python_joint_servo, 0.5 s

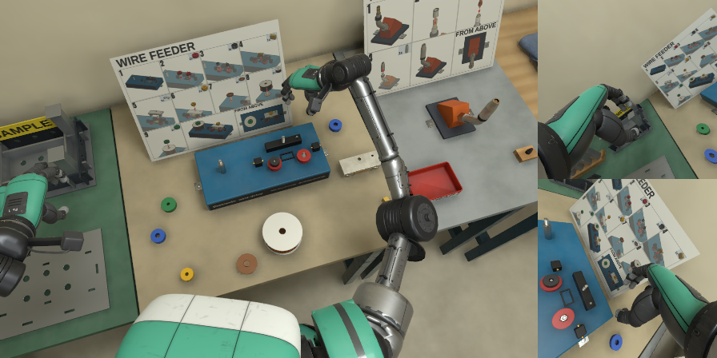R joints 84 46 -40 69 78 -83 -23, 660 -312 153, 0 1 -100, 81 59 1, 51, tips 14 14 124, 24 79 125, 6 80 125, -10 41 63, -22 40 58. L joints 121 74 -67 129 -106 80 -129, 488 220 324, 37 -3 -93, -92 8 -37, 43, tips 15 -18 124, 24 -76 126, 6 -76 126, -10 -40 66, -22 -39 60. Torso joints 172. Camera 111 -97 986, 41 -9 -91, -28 -96 -3
right.servo_j([1.458, 0.796, -0.701, 1.198, 1.360, -1.444, -0.401])
right.gripper.move(0.051)
right.move_thumb(0.014, 0.014, 0.124)
right.move_index(0.024, 0.079, 0.125)
right.move_middle(0.006, 0.080, 0.125)
right.move_ring(-0.010, 0.041, 0.063)
right.move_little(-0.022, 0.040, 0.058)
left.servo_j([2.107, 1.293, -1.174, 2.251, -1.854, 1.403, -2.254])
left.gripper.move(0.043)
left.move_thumb(0.015, -0.018, 0.124)
left.move_index(0.024, -0.076, 0.126)
left.move_middle(0.006, -0.076, 0.126)
left.move_ring(-0.010, -0.040, 0.066)
left.move_little(-0.022, -0.039, 0.060)
torso.move(0.172)

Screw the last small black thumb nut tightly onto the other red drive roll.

right.servo_j([1.442, 0.729, -0.813, 0.967, 1.102, -1.171, -0.095])
right.move_thumb(0.015, 0.014, 0.124)
right.move_ring(-0.010, 0.041, 0.066)
right.move_little(-0.021, 0.039, 0.059)
left.servo_j([2.107, 1.293, -1.174, 2.251, -1.853, 1.403, -2.254])
left.move_thumb(0.015, -0.017, 0.124)
left.move_index(0.024, -0.076, 0.125)
left.move_little(-0.021, -0.039, 0.060)
